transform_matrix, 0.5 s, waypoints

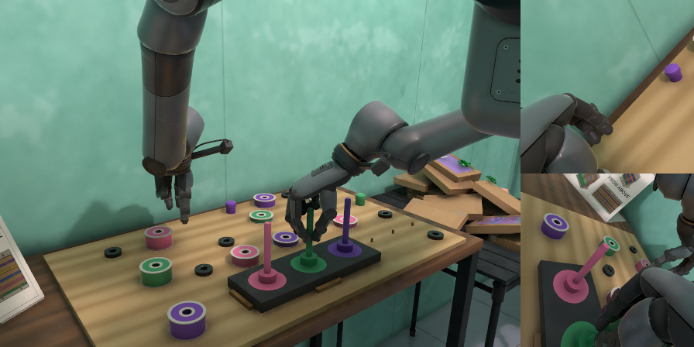R 420 5 96, 1 -1 -100, 74 68 0, 0, tips 17 39 123, 24 55 123, 6 56 124, -13 42 57. L 703 105 83, 1 0 -100, -96 29 -1, 67, tips 17 -5 124, 27 -88 125, 6 -88 125, -13 -40 66. Camera -79 561 447, 72 -63 -31, -66 -75 0
right matrix: -0.677 0.736 0.008 0.420 0.736 0.677 -0.006 0.005 -0.010 0.001 -1.000 0.096; gripper: 0.000; thumb: 0.017 0.039 0.123; index: 0.024 0.055 0.123; middle: 0.006 0.056 0.124; ring: -0.013 0.042 0.057
left matrix: -0.293 -0.956 0.009 0.703 -0.956 0.293 0.004 0.105 -0.006 -0.008 -1.000 0.083; gripper: 0.067; thumb: 0.017 -0.005 0.124; index: 0.027 -0.088 0.125; middle: 0.006 -0.088 0.125; ring: -0.013 -0.040 0.066

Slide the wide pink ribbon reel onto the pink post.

right matrix: 0.424 0.906 0.003 0.427 0.906 -0.424 -0.006 0.007 -0.005 0.005 -1.000 0.096; thumb: 0.021 0.066 0.109; index: 0.023 0.043 0.118; middle: 0.006 0.044 0.117
left matrix: -0.293 -0.956 0.008 0.704 -0.956 0.293 0.003 0.106 -0.006 -0.007 -1.000 0.082; index: 0.028 -0.089 0.125; middle: 0.006 -0.089 0.125; ring: -0.013 -0.041 0.066
